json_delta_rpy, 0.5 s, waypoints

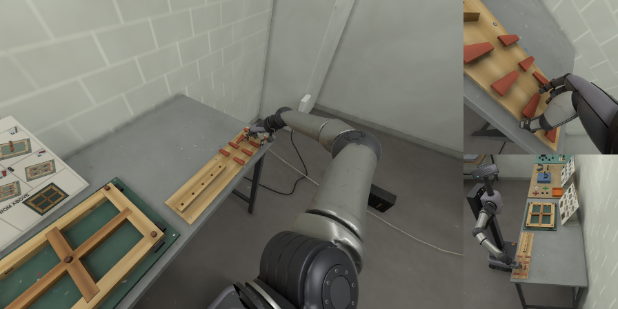R 463 -527 20, 1 3 -100, 99 16 2, 39, tips 13 4 105, 13 74 106, 5 37 62, -8 34 55. Base. Head -43 48. Camera 108 -57 588, 49 -46 -74, -68 -73 0

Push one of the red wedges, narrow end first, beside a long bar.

{"arm": {"position": {"x": 0.1, "y": -0.2, "z": 28.3}, "rotation": {"roll": -1.8, "pitch": 0.6, "yaw": 0.1}, "thumb": {"thumb_x": 0.0, "thumb_y": -0.3, "thumb_z": 0.0}, "index": {"index_x": 0.0, "index_y": 0.2, "index_z": 0.0}, "middle": {"middle_x": 0.0, "middle_y": 0.1, "middle_z": -0.2}, "ring": {"ring_x": 0.0, "ring_y": 0.1, "ring_z": 0.8}}}
